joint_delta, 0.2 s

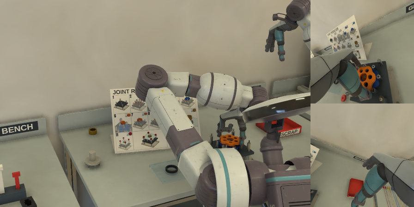R joints 149 41 -56 92 -102 113 -135, 720 -221 459, 0 0 -100, 100 0 0, 119, tips 21 -13 152, 30 130 154, 6 130 155. L joints 155 23 -98 125 89 -108 140, 587 1 114, 1 1 -100, -72 -69 -2, 62, tips 22 0 153, 21 -110 154, 9 -55 83. Torso joints 246. Base. Camera -961 575 959, 91 -14 -39, -14 -99 2

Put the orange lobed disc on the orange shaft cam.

Rm500500500 L495510504495498509478485t500493500i500506501m500500500 B500500500
